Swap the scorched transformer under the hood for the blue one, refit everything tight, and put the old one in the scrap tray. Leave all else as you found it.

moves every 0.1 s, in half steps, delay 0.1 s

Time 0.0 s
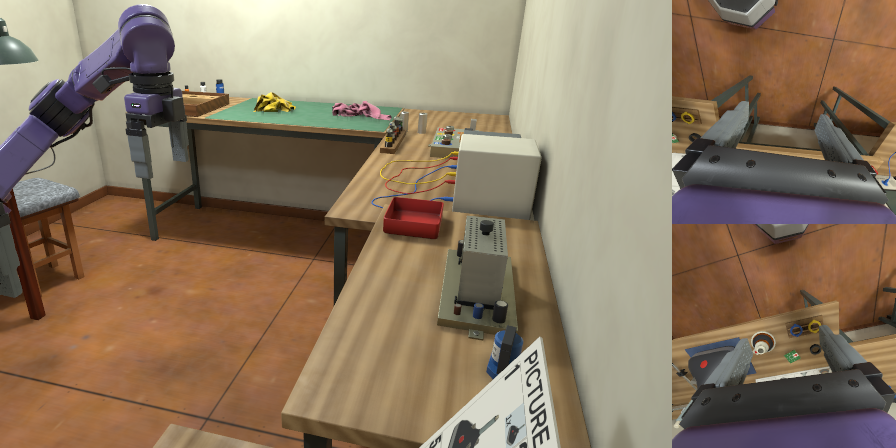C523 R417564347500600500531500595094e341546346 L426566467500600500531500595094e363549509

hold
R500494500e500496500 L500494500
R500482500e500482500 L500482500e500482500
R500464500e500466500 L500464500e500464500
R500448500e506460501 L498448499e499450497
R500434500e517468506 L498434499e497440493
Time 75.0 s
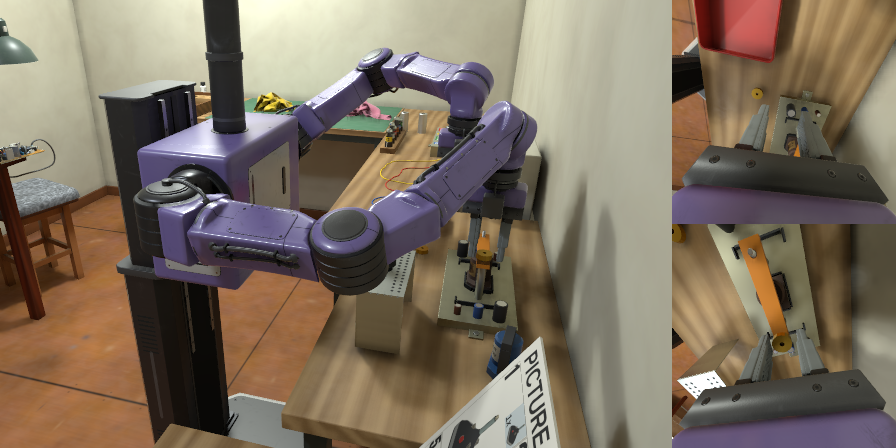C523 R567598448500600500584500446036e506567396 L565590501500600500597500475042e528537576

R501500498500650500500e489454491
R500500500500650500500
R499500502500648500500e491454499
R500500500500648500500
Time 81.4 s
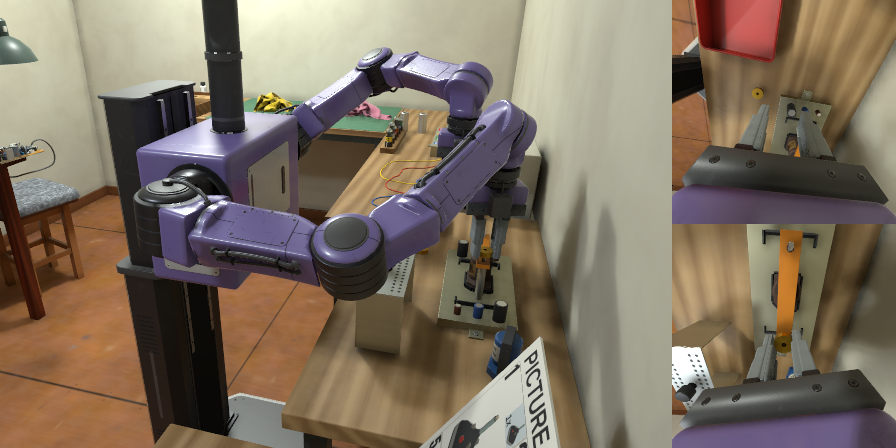C523 R567598448499600500600501499024e507573399 L565590501501600500597499475042e528537576

R497462486501548498500
R485472470498564499500 L499500497
R467498438500582500500e465478434 L501498475
R452524413500598500500e447494410 L506498448
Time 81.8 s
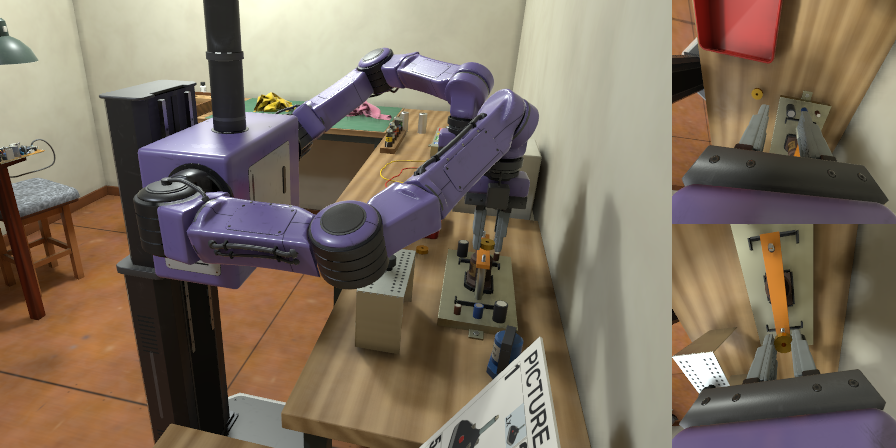C523 R566593446500600500595500470024e504566393 L565590501500600500597500475042e528537575

R441544392502612501500e429502394 L512496407
R436554382502618501500e415500393 L517496375
R434560381502622501500e405506398 L517496356
R437564387499622502500e404512412 L516496353
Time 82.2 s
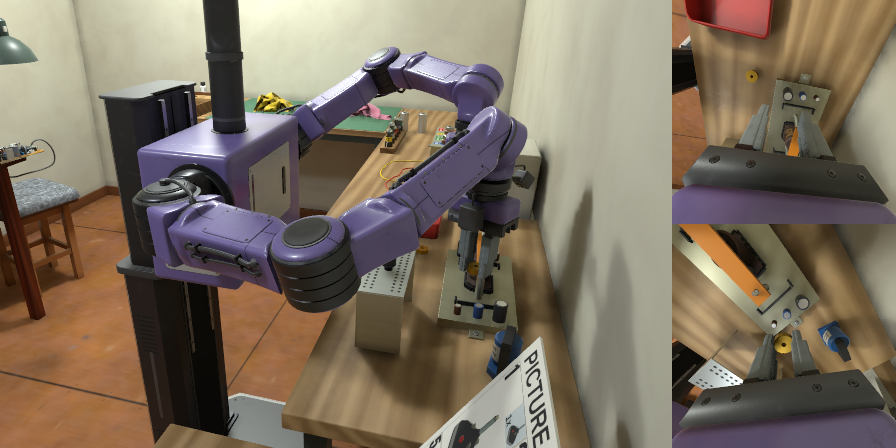C523 R555601425501600501548500412024e490567375 L568589482500600501597500475042e534535558

R451578414499612502500 L515500371
R467588443499596502500 L513504398
R484584472499572502500 L509512435
R495570490500550500500 L505518468
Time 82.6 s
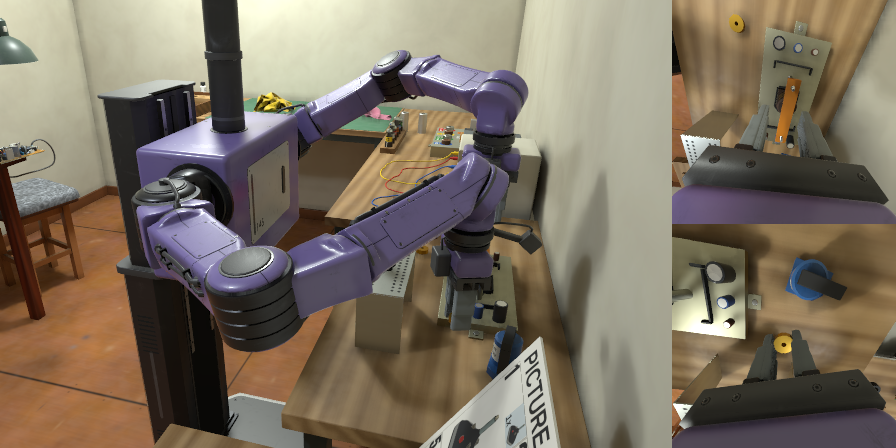C523 R548614413500600500495500400024e479570366 L570589463500600501597500475042e535536539

R498550499500532500500 L502518489
R499532502500520500500 L501514498
R499518502
R500510500500506500500
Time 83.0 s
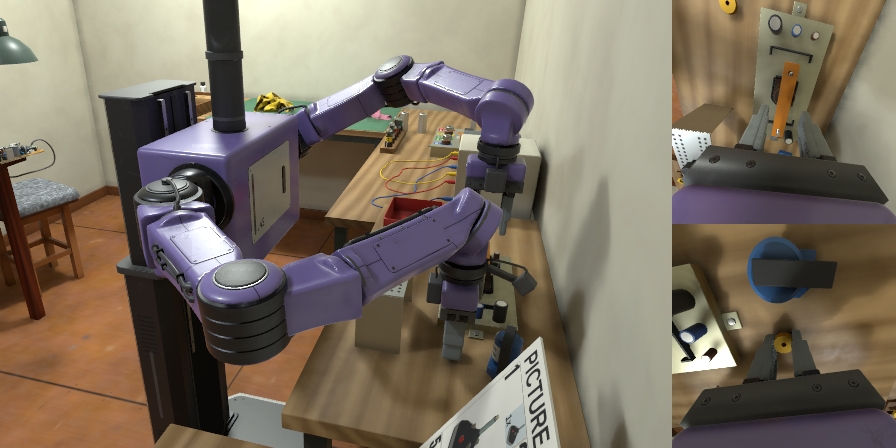C523 R548622413500600500475500403024e478572365 L570592461500600500597500475042e536538537

hold
hold
hold
R500502500500500500518 L499522502500502500500
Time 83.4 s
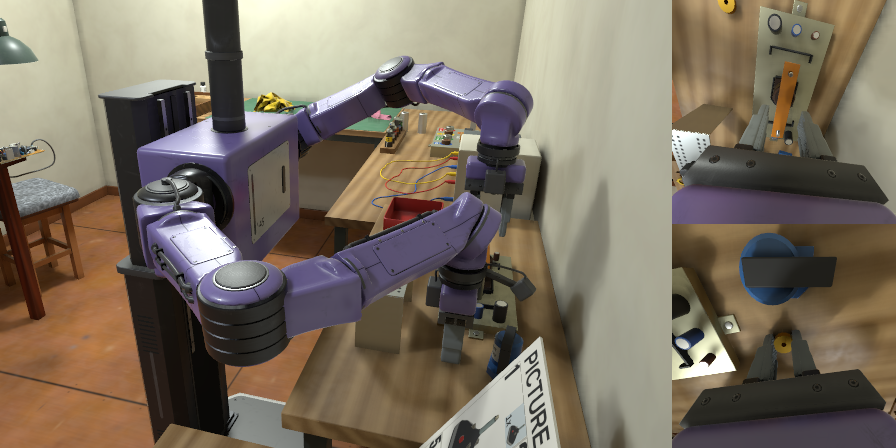C523 R548623413500600500473500404024e478572365 L570592461501600500597499475042e536538538

L497542501
L497552501
L499544502
L500530500
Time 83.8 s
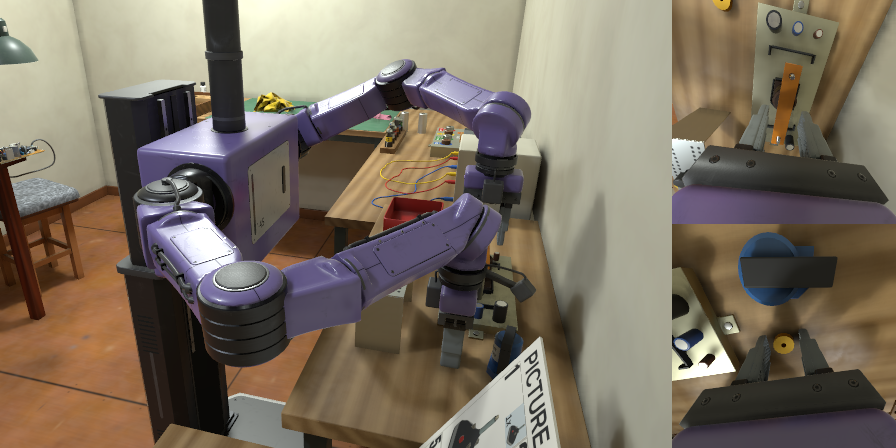C523 R548623413500600500473500404042e478572365 L570600461500600500597500474042e538541538

L500516500
L500508500
L500504500499500502460
L500500500499500502460
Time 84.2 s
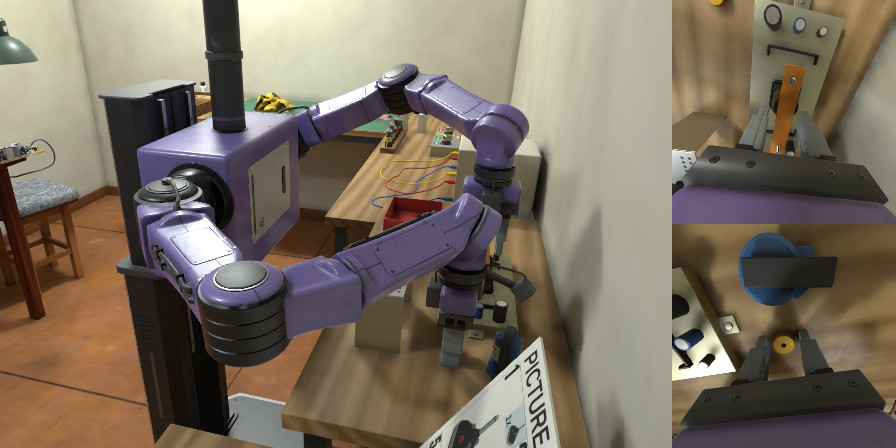C523 R548623413500600500473500404042e478572365 L570602461500600500597500474027e538542539

L500500500500500500473
hold
hold
hold
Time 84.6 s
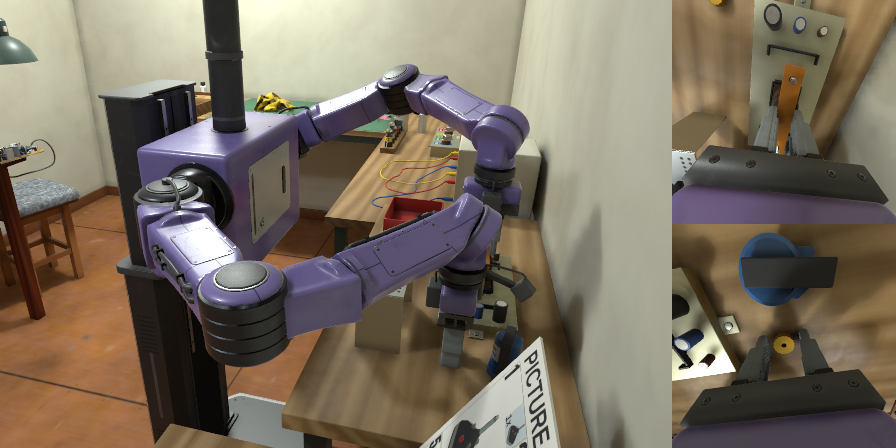C523 R548623413500600500473500404042e478572365 L570602461500600500597500474021e538542539

R500472500e499492502 L500474500
R500444500500504500500e502480501 L497450501e495486497
R509412496500526500500e508456507 L486440508e482468506
R519398492500554500500e511438513 L466452517
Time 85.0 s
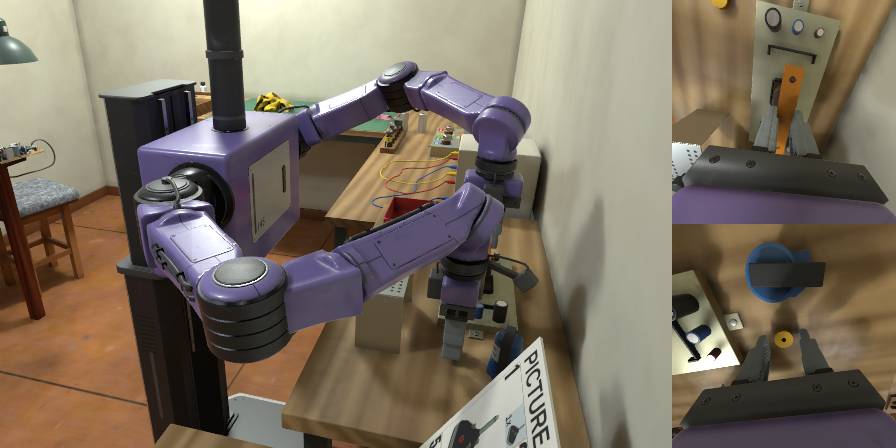C523 R548613412500600500465500406042e479569366 L569595462501600500597500474021e537540539

R532408486500588500500e516434519 L436488532
R542432481500616500500e519440523 L408528545
R548454478500632500500e519444526 L385556555
R552464475500640500500e522448530 L376570558
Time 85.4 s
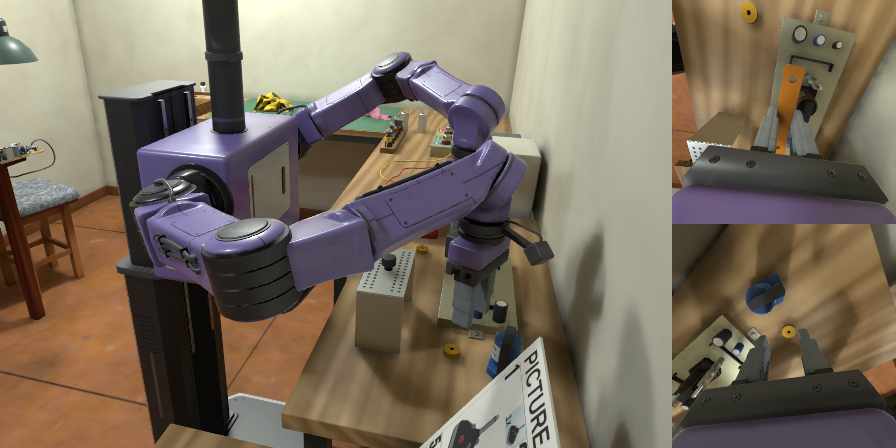C523 R555602409500600500420500440042e482559369 L556598468501600500597499474021e536537549

R551466477500640500500e523450532 L376578558
R548468478500636500500e524458533 L384586554
R543472479498620499500 L412592541
R536482482498598499500 L445590525
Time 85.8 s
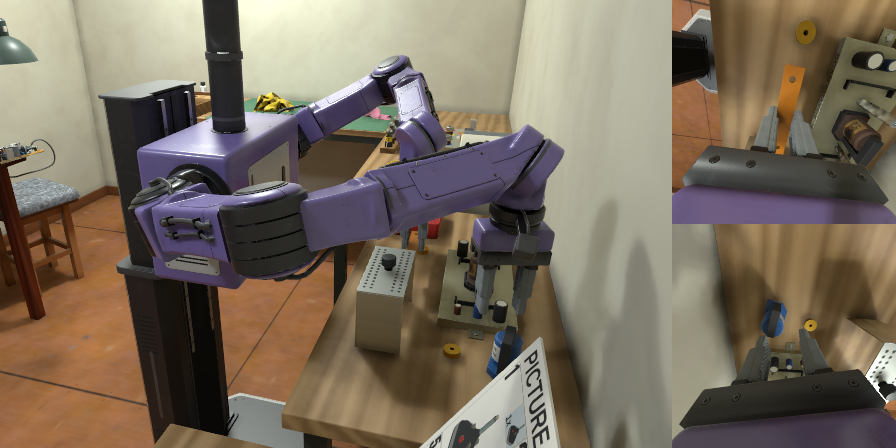C523 R564596405500600500403500525042e486551375 L535614478501600500597499474021e537541559

R523498488500564500500 L475572511
R513512494500534500500 L491550504
R504516498500514500500 L497528501
R501514498 L500516500
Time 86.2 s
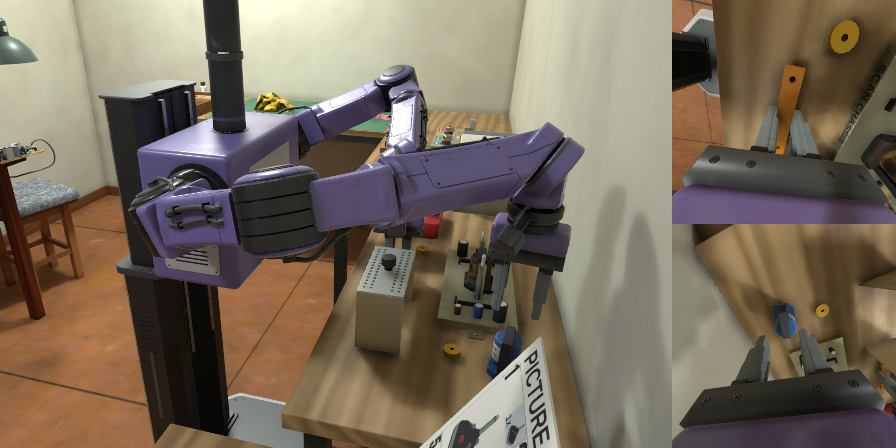C523 R566597404500600500411500545042e487549377 L533622479500600500597500474021e539545559

hold
hold
hold
L500500500500500500522
hold
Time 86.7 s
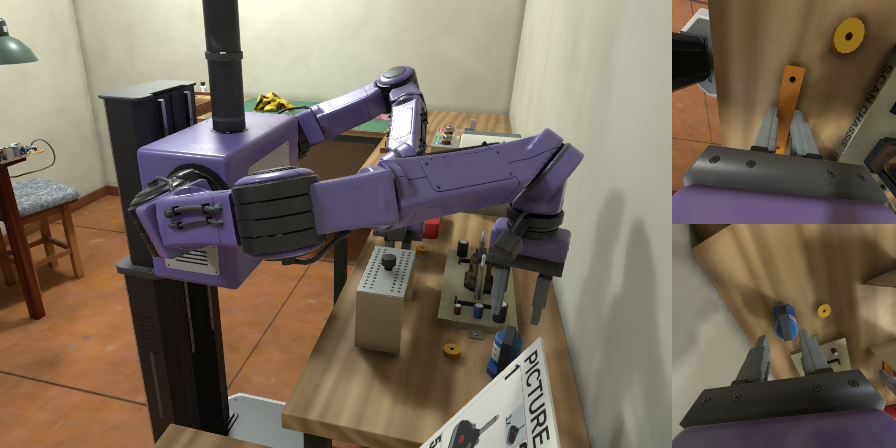C523 R566598404500600500411500546042e487549377 L533623479500600500597500474027e539545559

hold
L500500500
L500496500
L500476500
L507450497
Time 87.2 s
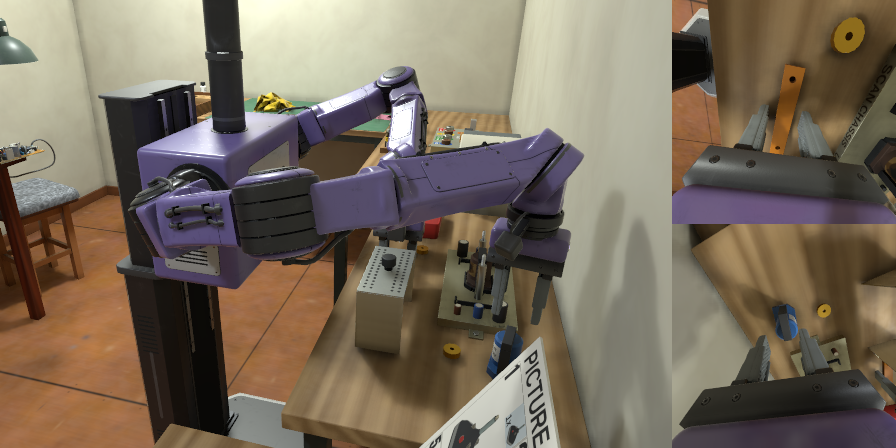C523 R566598404500600500411500546042e487549377 L533622479500600500597500474043e539545559

L533426485
L561412472
L591412457
L609416447
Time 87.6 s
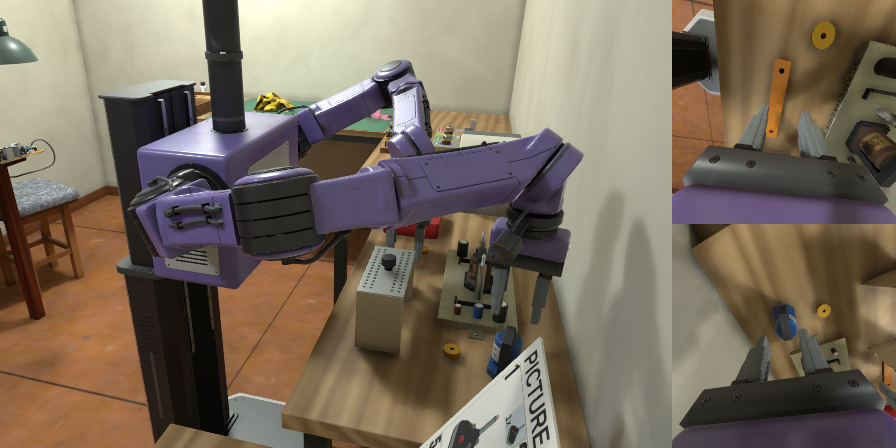C523 R566598404500600500411500546042e487549377 L542608474500600500597500474043e537540557

L618422443
L618426443
L605436449
L589450458
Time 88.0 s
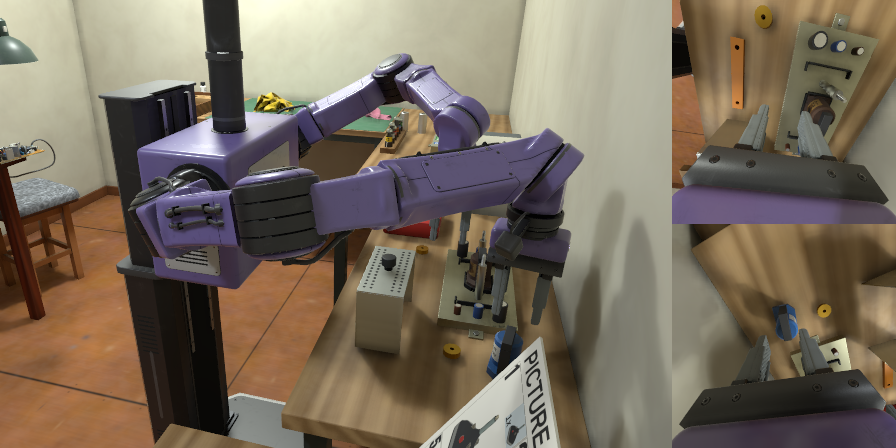C523 R566598404500600500411500546042e487549377 L562595465499600500597501474043e536537544

L559478472
L533502485
L515514495
L505512499
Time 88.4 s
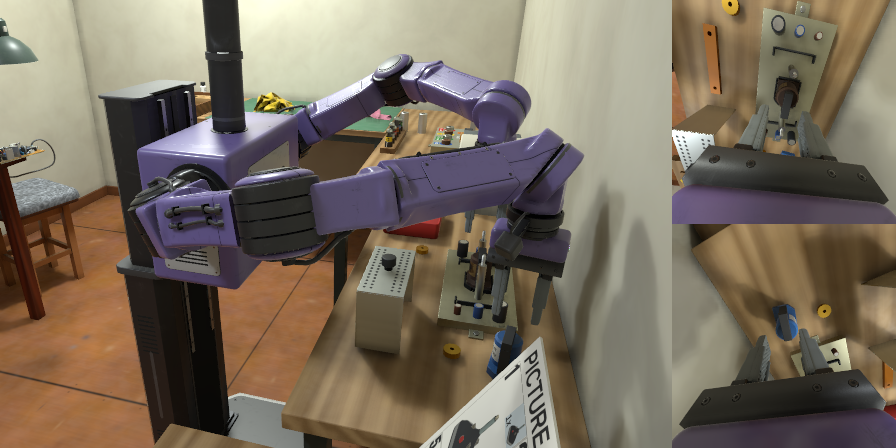C523 R566598404500600500411500546042e487549377 L570593461500600500597500474043e536538538

hold
hold
hold
hold
hold
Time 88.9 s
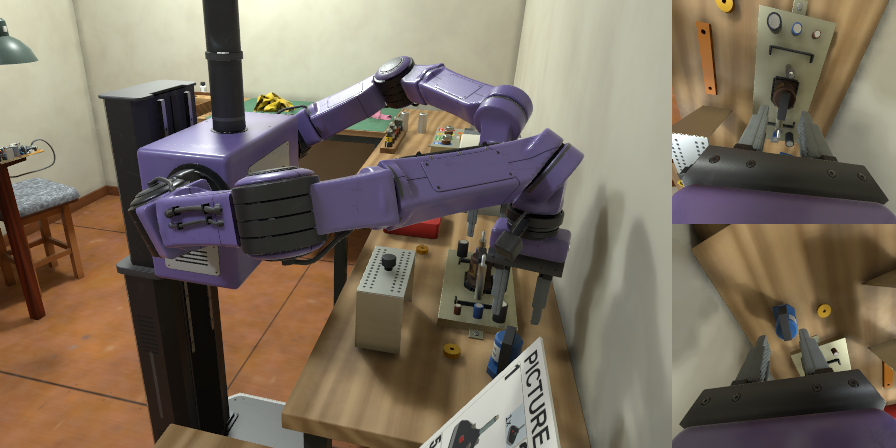C523 R566598404500600500411500546042e487549377 L570594461500600500597500474043e536538538

R495522501500498500500 L499518502
R492542502500496500500 L499534502
R492552502e495526485 L499546502
R497546501e497524489 L500544500
R499530502e500520493 L500536500
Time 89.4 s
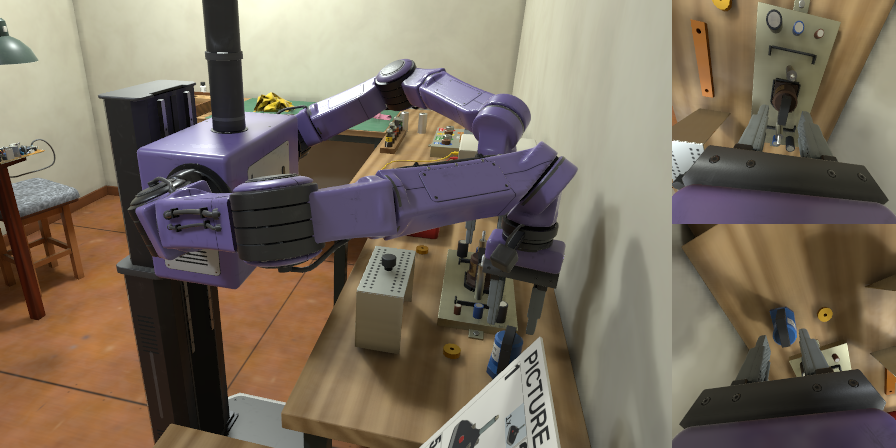C523 R565606404500600500410500544042e487552375 L570601461500600500597500474043e538541538

R499518502 L500524500
R500508500 L500514500
R500504500500500500460 L499508502
R500502500500500500460
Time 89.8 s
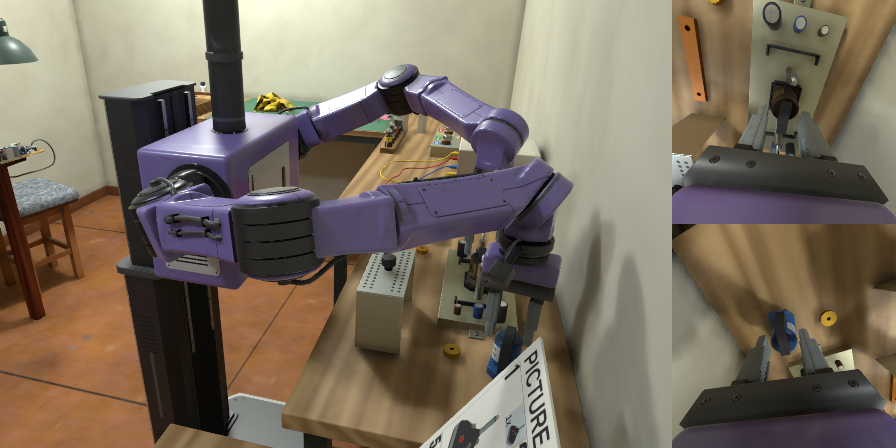C523 R565608404500600500410500544036e487554375 L570604461500600500597500474043e538542538

R500500500500500500464 L500502500
hold
L500500500500500500460
L500500500500500500460
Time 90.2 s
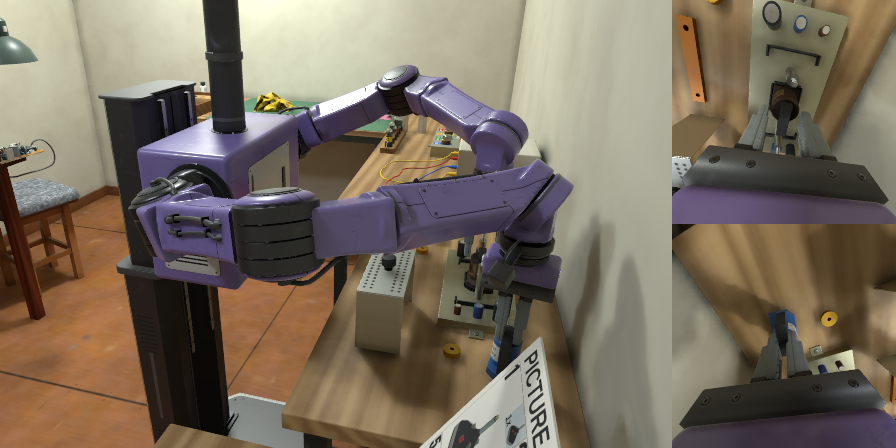C523 R565608404500600500410500544013e487554375 L570604461500600500597500474027e538543538

L500500500500500500472
hold
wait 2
R499476502 L498476499
R499446502 L500448500
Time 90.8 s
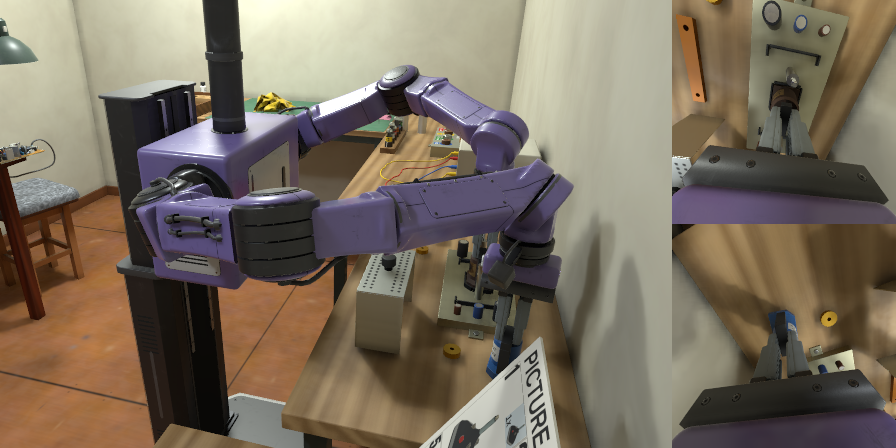C523 R565608404500600500410500544013e487554375 L570604461500600500597500474013e538542538

R499404509501498498500 L499406502
R500376523e504448528 L495378509500500500500
R503374558500494500500 L490376529
R507392593500492500500 L485394556
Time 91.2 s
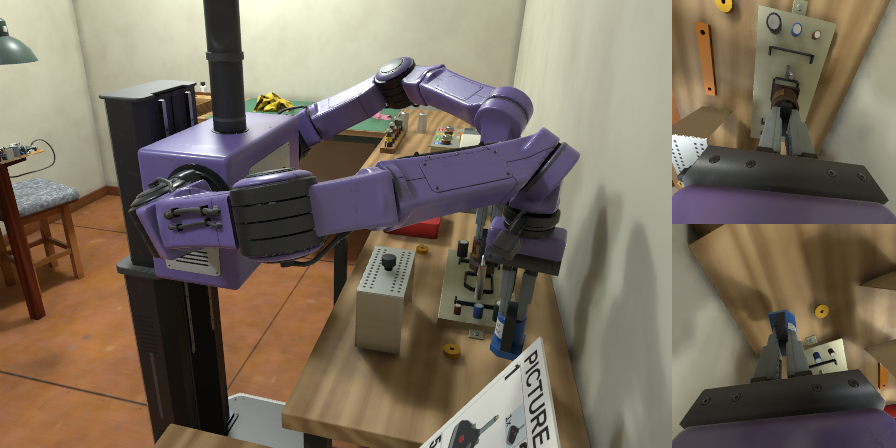C523 R565590408500600500410500543013e487545379 L570586462500600500597500474013e534535538

R511422626500488500500 L480434595
R514448644500486500500e541468579 L474468624
R512464650500486500500e544478585 L468498642
R511474652500486500500e545484592 L465514647
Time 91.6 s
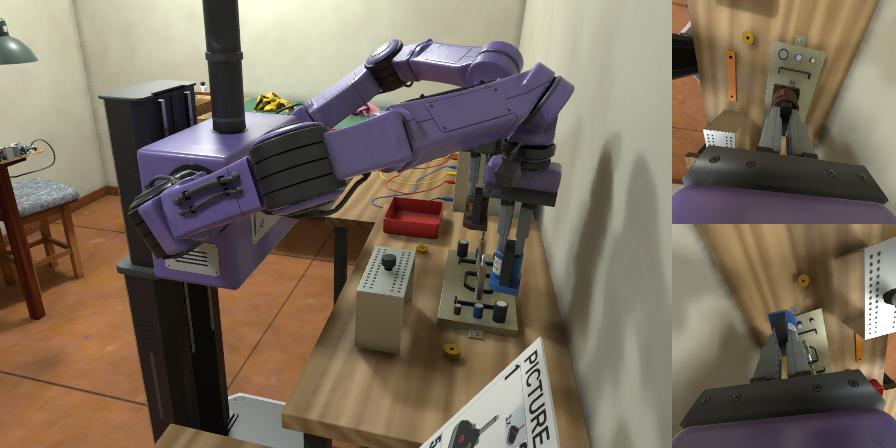C523 R568579427500600500407500537013e494538393 L567578478500600500597499474013e530530557

R512488647501486498500e543492596 L465522647
R512506643501486498500e539502594 L465524647
R510542616501488498500e534518567 L465524647
R506576583500492500500e528530538 L466526645
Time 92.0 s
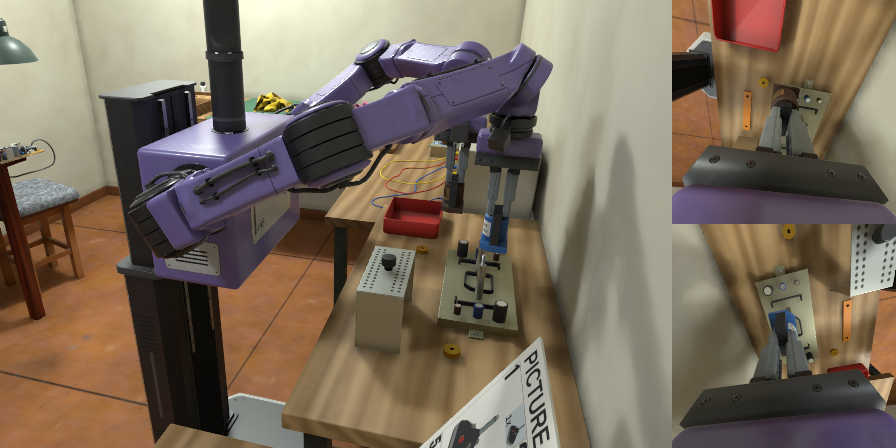C523 R570578453500600500404500529013e501538409 L561581503500600500597500474013e523534582

R504594544e521538508 L465526643
R501592517e515538490 L467528632
R498570503 L473536603
R498546499 L481546570
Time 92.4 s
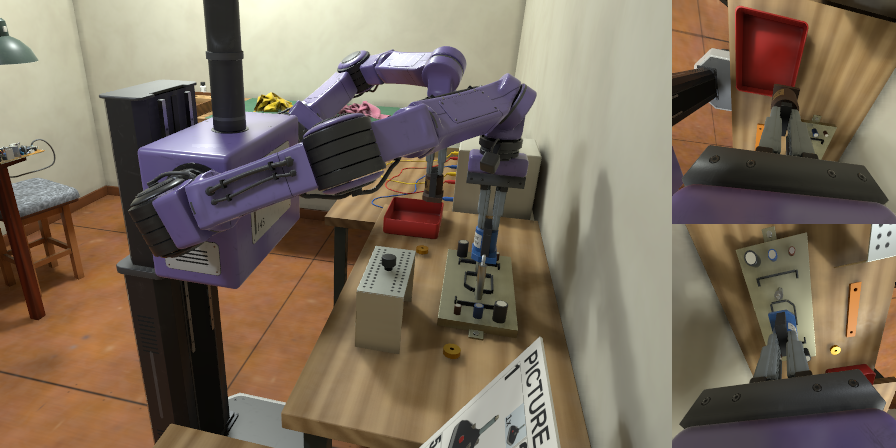C523 R571593461500600500404500526013e505544409 L556586528500600500597500474013e512545601

R499526497 L489544538
R499516497 L493536515
L498524503
hold
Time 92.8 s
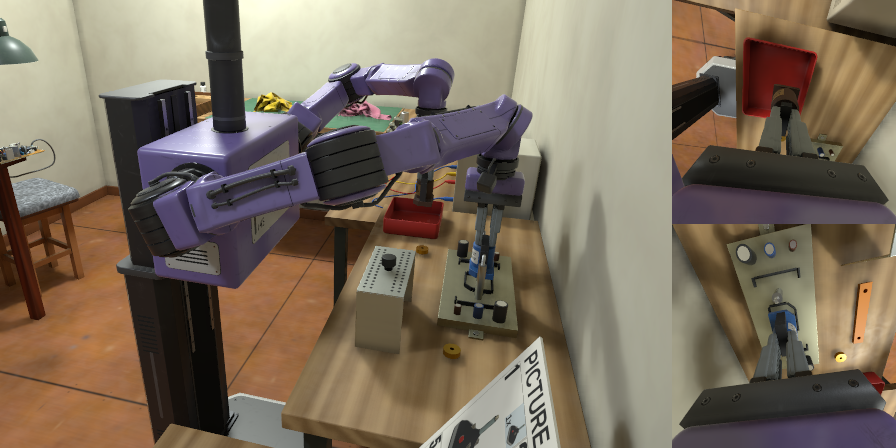C523 R571599461500600500404500526013e505546409 L554594534500600500597500474013e510550604

L500504500
hold
hold
hold
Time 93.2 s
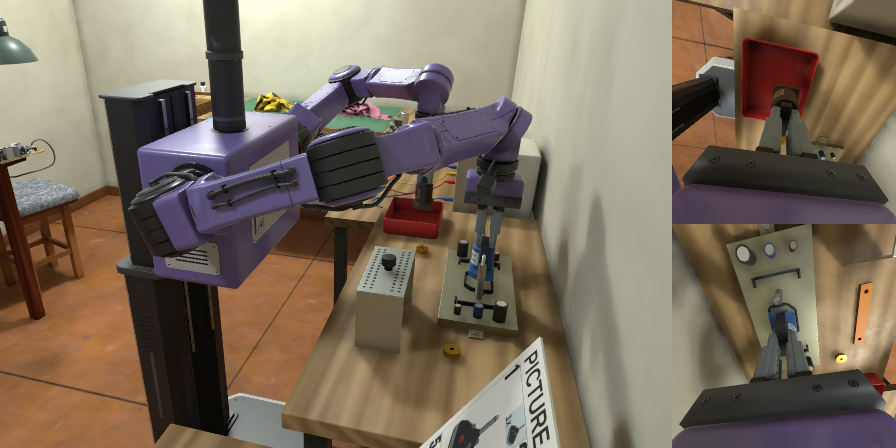C523 R571599461500600500404500526013e505546409 L554594534500600500597500474013e510550605

hold
hold
hold
R498496499
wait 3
L497518501
L498538499
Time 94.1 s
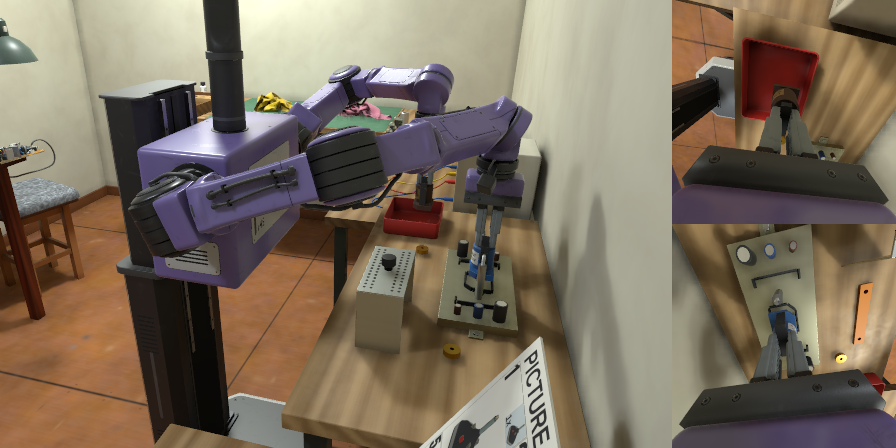C523 R570598461500600500404500526013e505546408 L554596534500600500597500474013e510550605

L497556501
L500558500
L500546500
L498532499
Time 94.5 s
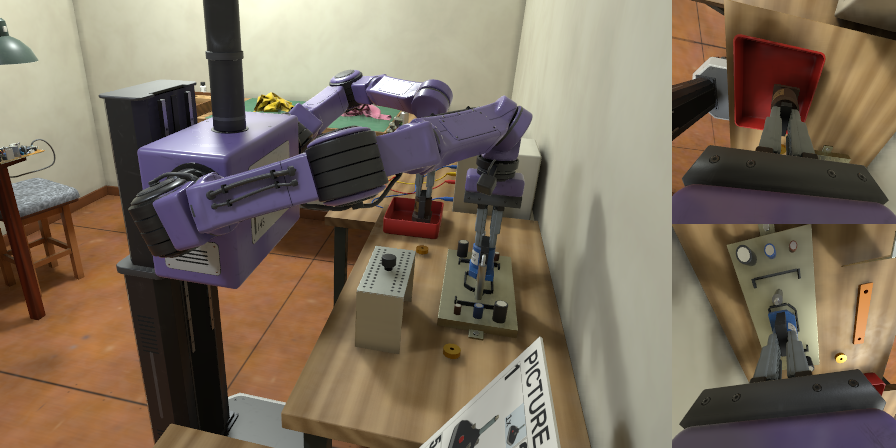C523 R571598461500600500404500526013e505546408 L554605534500600500597500474013e510554605

L498518499
L498510499
hold
hold
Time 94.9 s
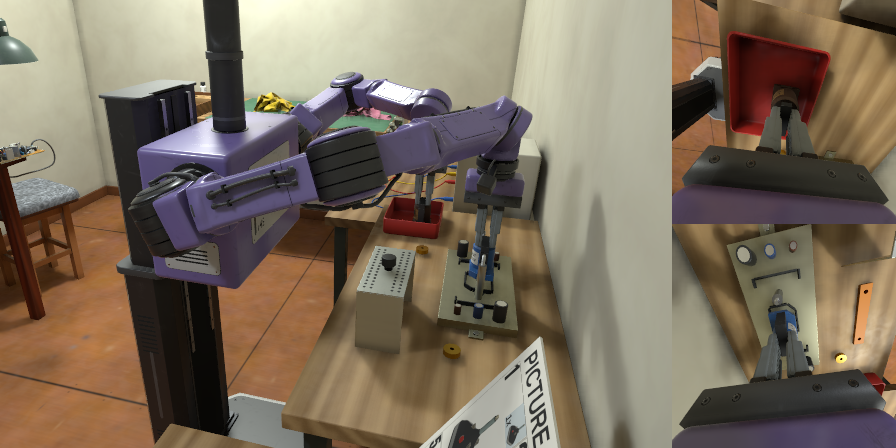C523 R570598461500600500404500526013e505546408 L554607534500600500597500474013e510555606

hold
R497502498501498498500 L499500502500500500529
R495506497
R495516497
R496524500
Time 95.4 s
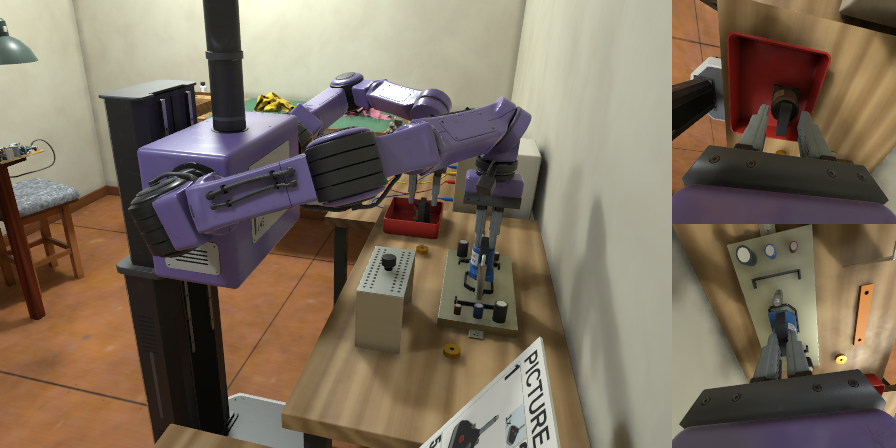C523 R570600461500600501403500525013e505546407 L554607534500600500597500474042e510555606

R498528499
R498526499
R498518499
L498500499
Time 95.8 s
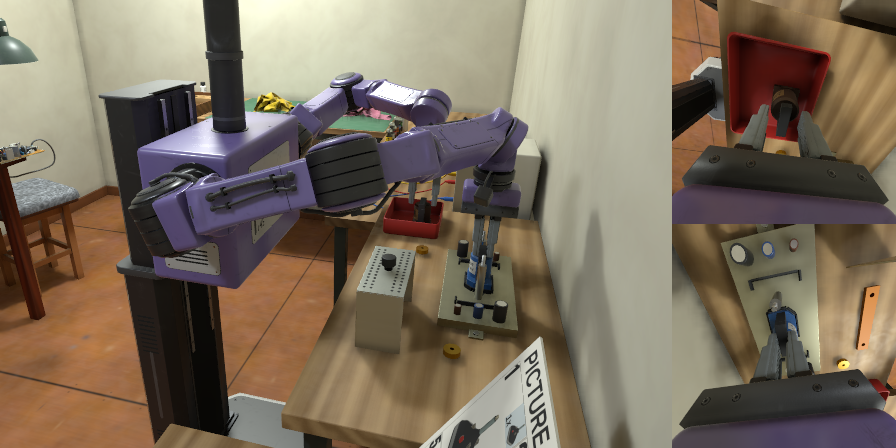C523 R570604460500600500403500525013e505548406 L554608534500600500597500474042e510555606

hold
hold
hold
R500504500500500500529 L499478497
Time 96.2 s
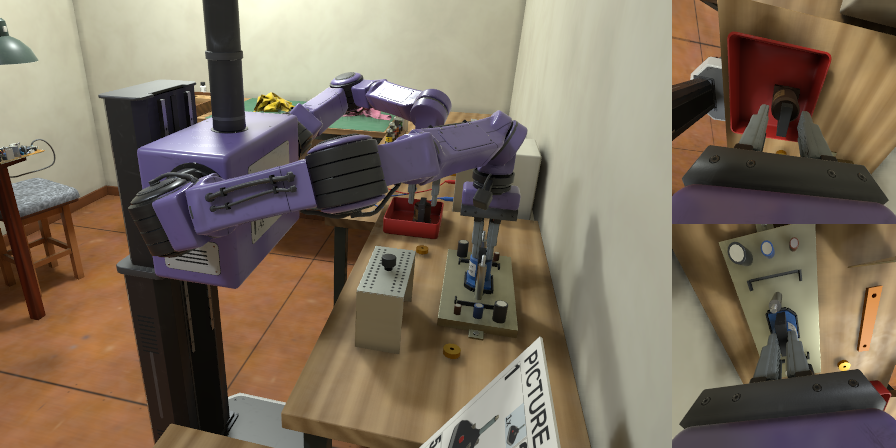C523 R570604460501600501403500525013e505548406 L554608534500600500597500474042e510555606

L497456493
L489450475
R498496499 L479464450
R498478499500498500500 L467492415
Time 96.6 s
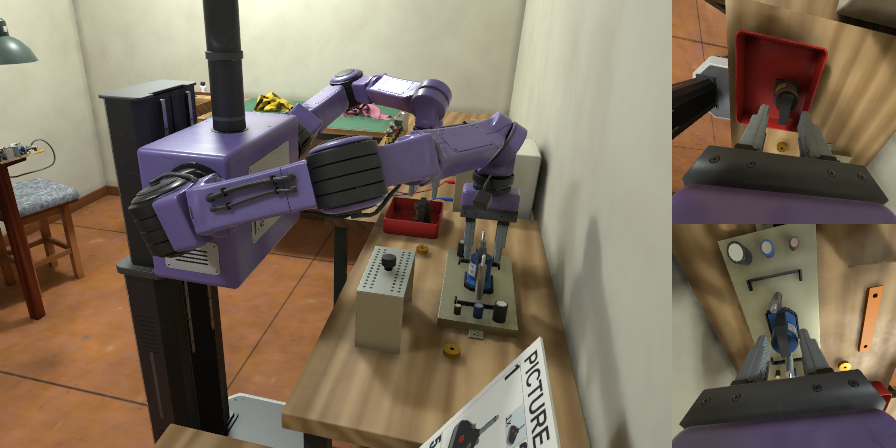C523 R570605461500600500403500525042e505548406 L552601531500600500597500474042e511551604

R493460496500494500500e495488497 L456516387
R476458490500474500500e487488478 L449534369
R454466479500448500500e480494453 L444540364
R427482463500416500500e469506423 L447540367
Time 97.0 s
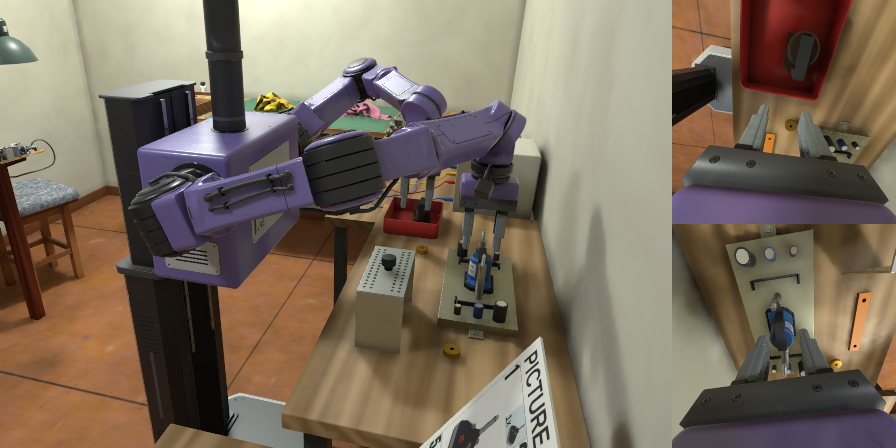C523 R566599459501600500401500512042e503546403 L545605510500600501597500474042e522543590

R410494444500394500500e459522401 L450536378
R412510417500382500500e450544386 L460528404
R427524393500380500500e442562383 L469520428
R448534373499390502500e437572392 L480508441
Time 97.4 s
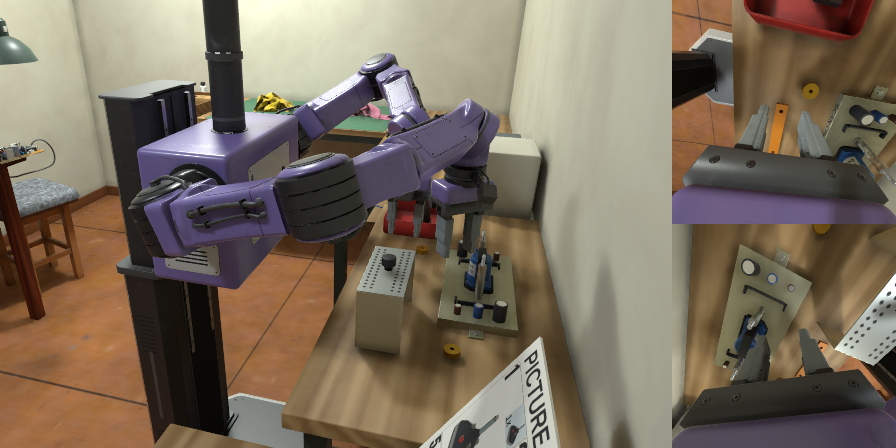C523 R552599446501600501414501449042e495552384 L537610492500600501597500474042e531540574

R468540364499400502500e435572407 L481502442
R482540363499412502500e436566424 L483500436
R487540371499422502500e436562436 L483502436
R490536393499438502500 L487510452
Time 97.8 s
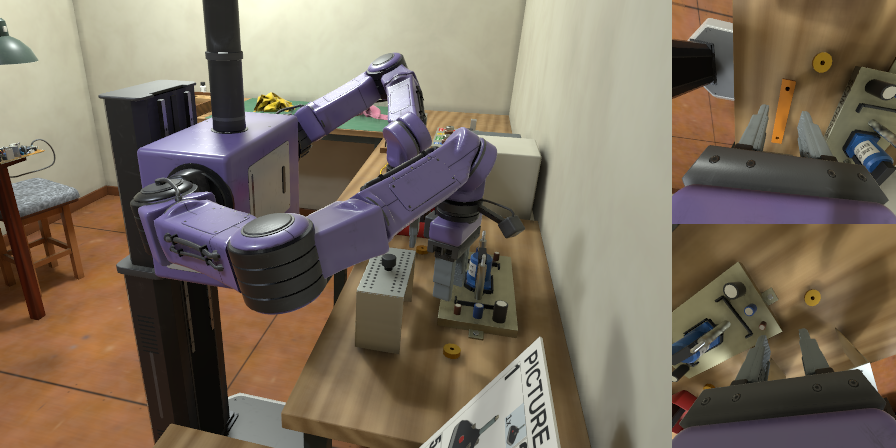C523 R548606423500600501454501411042e484564370 L534610482500600501597500474042e534539564

R492534420497454501500 L492516474
R496530453497472501500 L498516492
R499526478 L500512500
R500520493500496500500
